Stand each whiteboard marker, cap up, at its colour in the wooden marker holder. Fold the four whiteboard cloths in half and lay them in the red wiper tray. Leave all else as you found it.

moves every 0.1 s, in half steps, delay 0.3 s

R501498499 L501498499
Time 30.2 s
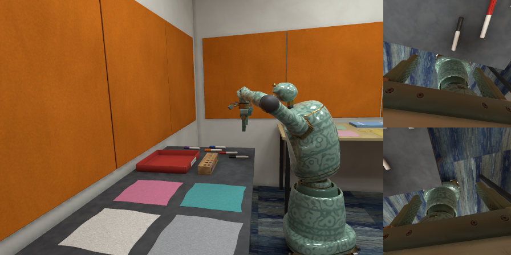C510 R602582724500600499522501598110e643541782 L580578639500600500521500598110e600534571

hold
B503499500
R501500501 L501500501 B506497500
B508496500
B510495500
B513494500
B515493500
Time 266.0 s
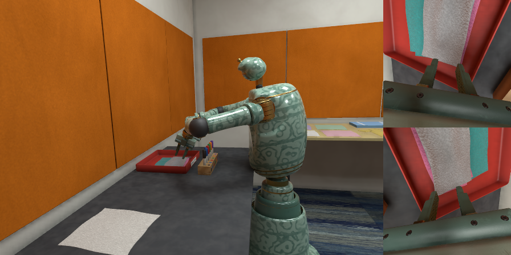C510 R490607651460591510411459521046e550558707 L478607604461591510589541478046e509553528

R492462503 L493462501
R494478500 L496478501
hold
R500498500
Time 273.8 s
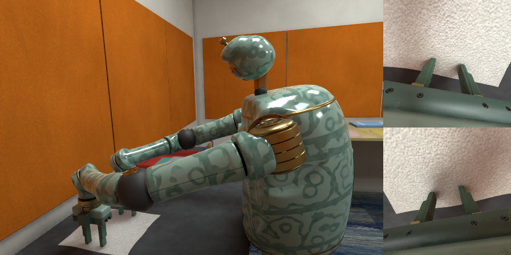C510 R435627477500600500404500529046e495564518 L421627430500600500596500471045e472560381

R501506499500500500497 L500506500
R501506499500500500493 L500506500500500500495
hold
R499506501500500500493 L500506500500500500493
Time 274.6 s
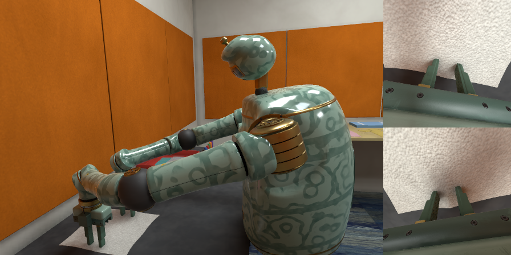C510 R435627477500600500404500528033e495564517 L421628430500600500596500471033e472561382

hold
R500504500501500501492 L500504500500500500493
hold
R501506501500500500496 L500504500500500500495
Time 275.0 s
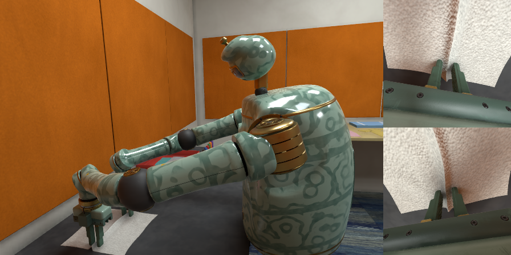C510 R435627477500600500404501529020e495564517 L421628431500600500596500471019e472561382

hold
R499504501500500500497 L500506500500500500497
hold
hold
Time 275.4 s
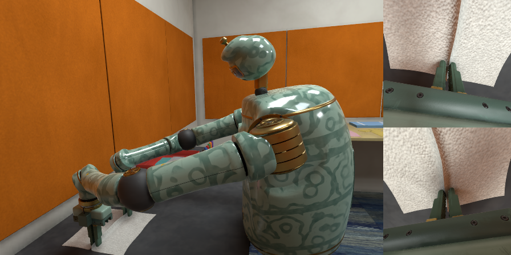C510 R435627477500600500404500529008e495564517 L421628431500600500596500471007e472561382

R500506503
hold
L501504499
hold
R499504501 L500506500
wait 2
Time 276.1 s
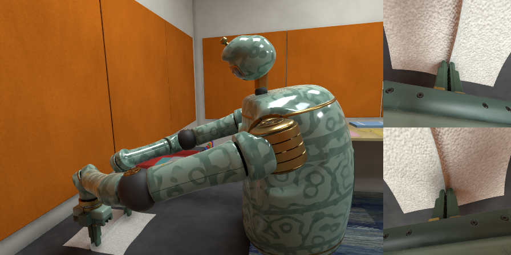C510 R435627477500600500404500529003e495564517 L421628431500600500596500471002e472561382

hold
R500506503
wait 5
R499504501
hold
R500506503 L500504500
hold
hold
L500506500
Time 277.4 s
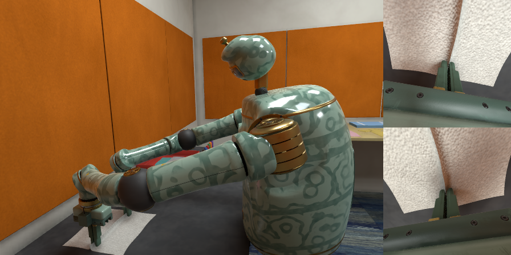C510 R435627477500600500404500529003e495564517 L421628431500600500596500471002e472561382

hold
hold
hold
hold
hold
hold
hold
L500504500
hold
hold
R499504501 L500506500
hold
R500506503
hold
hold
hold
hold
hold
hold
hold
L500504500
hold
L500506500
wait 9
L500504500
hold
hold
R499504501
hold
R500502503 L500502500
L500500500
R499498501 L501498499
R499494501 L501494499
R500482500 L500482500
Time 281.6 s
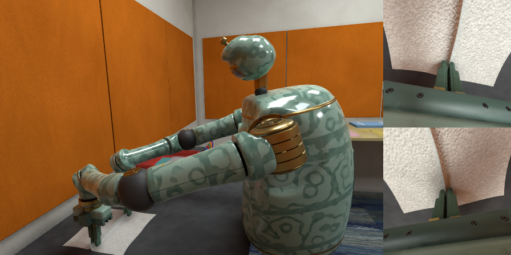C510 R435627477500600500404500529003e495564517 L421628431500600500596500471002e472561382

R503468500 L500468500
R503456500 L501456499
R501448499 L501448499
R500444500 L501444499
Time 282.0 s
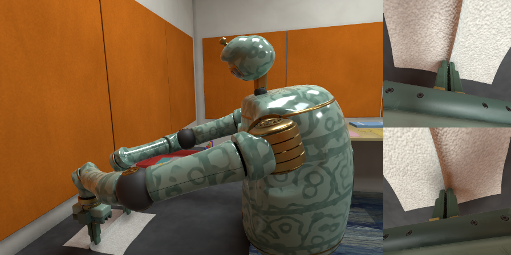C510 R435624477500600500404500529002e495563518 L421625431500600500596500471002e472560381

R500444500 L501442501
R501444501 L501444501
R500444500 L500446500
R500444500 L500444500501498501500
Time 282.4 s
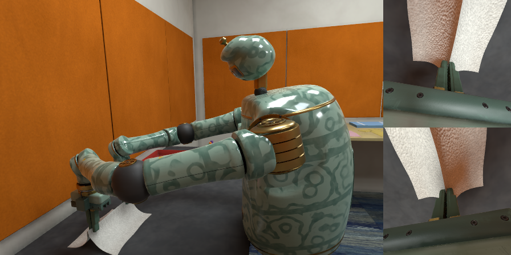C510 R435613477500600500404500529002e494558520 L421614430500600500596500471002e471555379

R499444501500500503500 L500444500503498503500
R493446504503500508500 L497446503503498506500
R487446507504498510500 L493446507503498511500
R483446511506496514500 L489446509504498516500
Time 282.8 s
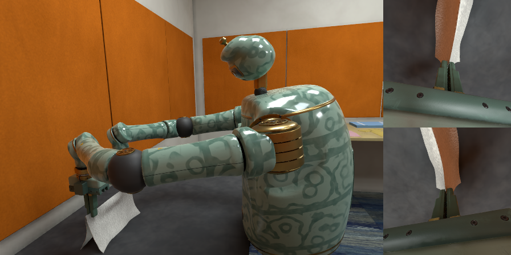C510 R435601477500600500404500529002e493551521 L421601431499600501596501472002e470548377

R480450511504496518500 L486448509504496518500
R475458514504496521500 L483458514506494520500
R470466518506494523500 L479468518506494523500
R465474521506494523500 L475476517506494523500
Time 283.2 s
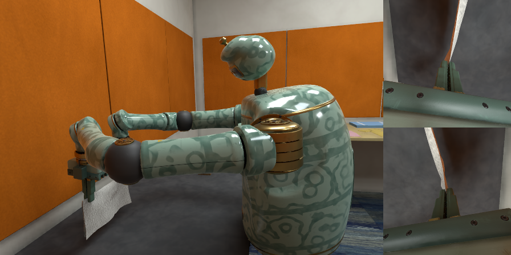C510 R431589479490599503404489527002e492544523 L419589432489599503596511474002e470542375

R460480523506494523500 L472478520506494523500
R459484524506494523500 L470482524506494523500
R459486524506492523500 L470486524506494523500
R466492520504494521500 L475490520504496521500e500498506
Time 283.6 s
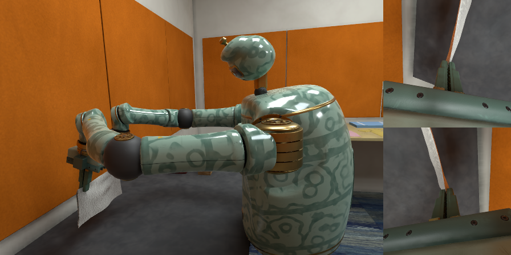C510 R424582483473596506406472522002e493542526 L413583436473596506594528479002e470540374

R473494516503496517500 L480494514503496517500
R482496510503496511500 L487496510503498511500
R490498507501498507500 L492498506503498506500
R497498503
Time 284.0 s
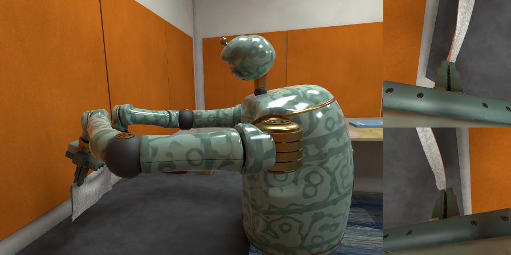C510 R415580488458590508411457517002e494544528 L407580441457590508589543484002e469540376

R500498500
hold
hold
hold
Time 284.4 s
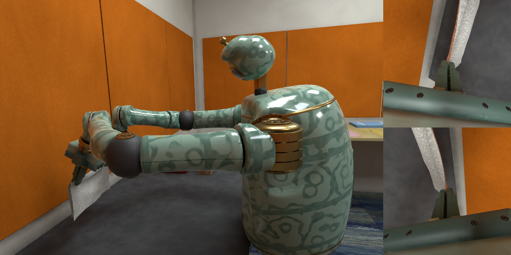C510 R413579490454588508413453515002e495545529 L405580442454588508587547486002e469540377

hold
hold
hold
hold
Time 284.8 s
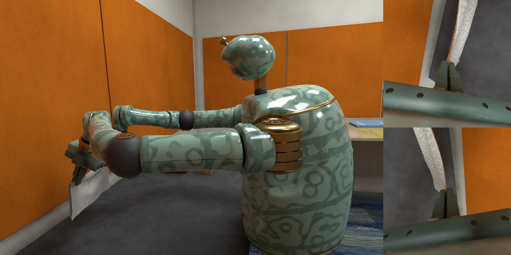C510 R413579489454588508413453515002e495545529 L405580442454588508587547486002e469540377

hold
hold
hold
hold
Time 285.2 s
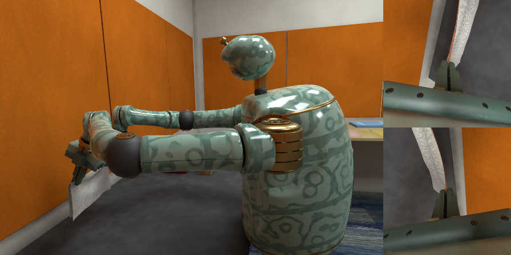C510 R413579489454588508413453515002e495545529 L405580441454588508587547486002e469540377

hold
hold
hold
hold
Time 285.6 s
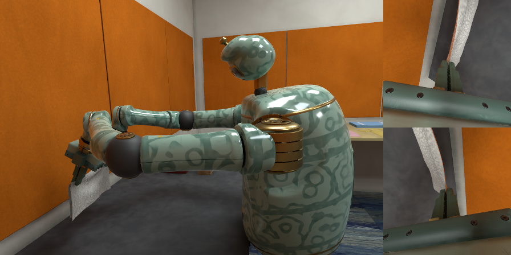C510 R413579489454588508413453515002e495545529 L405580441454588508587547486002e469540377

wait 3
B500497500
B500492499
B499486499
B499480499
L503498503 B499475499
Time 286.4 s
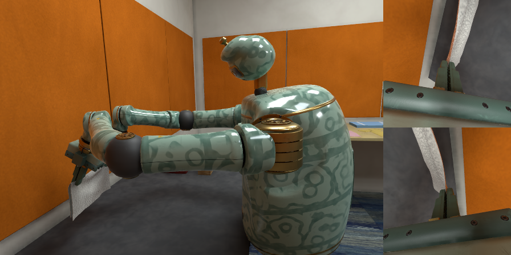C510 R413579490454588508413453515002e495545530 L405580442454588509587547486002e469540378

B499470498
B499464497
B498459497
B498454497
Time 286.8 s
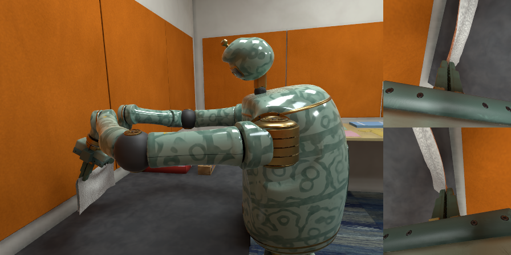C510 R415579500454588508413453515002e497545538 L407580453454588509587547485002e471540386

B498450497
B498447497
B498443497
B498441496
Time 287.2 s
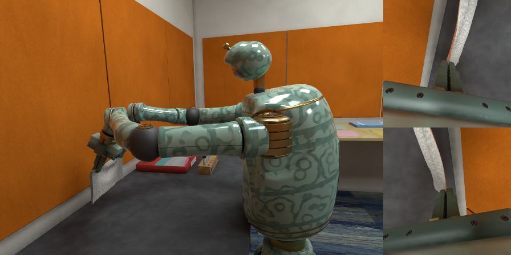C510 R420579521454588509413453516002e501545556 L411580473454588509587547485002e474540405

B497438496
B497436496
B497436496
B497435496
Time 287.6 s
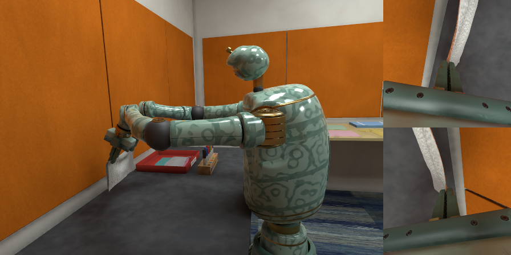C510 R426579548454588509413453517002e508545582 L417580500454588510587547484002e479540431

B497434496
B497435496
B498435496
B498437496
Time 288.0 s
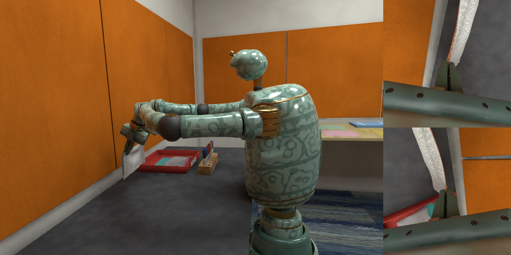C510 R434579578454588510413453518002e516545611 L424580530454588510587547483002e485540460

B497439496
B497442496
B498445496
B498448497
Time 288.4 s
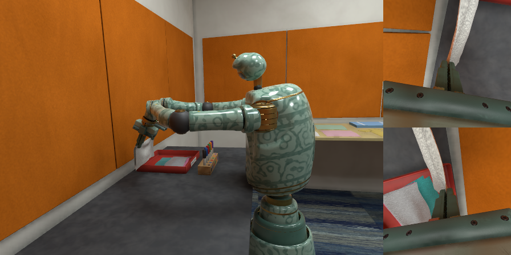C510 R441579608454588510414453519002e524545640 L431580561454588511586547481002e491540490

B498452497
B498456497
B499461498
B499466498
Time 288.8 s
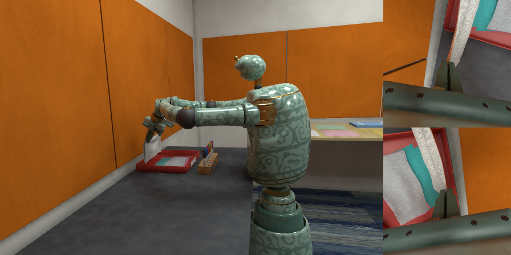C510 R448579633455588511414453520002e531545665 L437580586455588511586547480002e497540515

B499472498
B499477498
B499483499
B499489500
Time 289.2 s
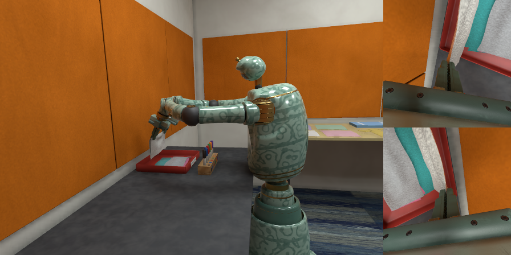C510 R453579650455588511414453521002e536545683 L442580603455588511586547480002e501540533

B500494500
hold
hold
hold
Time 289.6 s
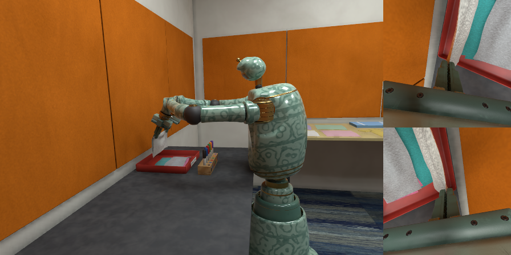C510 R455579657455588511414453521002e539545691 L444580610455588511586547480002e503540541

hold
hold
R499500501 L499500501
R496500501500500503500 L496500501500500503500
R490502504501500504500 L492502506501500504500
